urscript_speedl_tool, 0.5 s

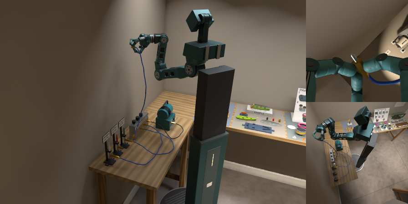R -138 382 1676, -71 21 -67, 70 26 -66, 11, tips 0 -11 132, 17 10 136, -9 5 134. Base. Camera 1930, 0 43 90, 100 -1 0

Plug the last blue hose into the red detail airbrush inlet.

speedl(in_tool([0.141, 0.112, 0.146, -0.29, 0.28, -0.10]), a=5)
rq_move(255)
set_thumb([0.000, 0.000, 0.000])
set_index([0.000, 0.000, 0.000])
set_middle([0.000, 0.000, 0.000])
set_base([0.000, 0.000, 0.000])
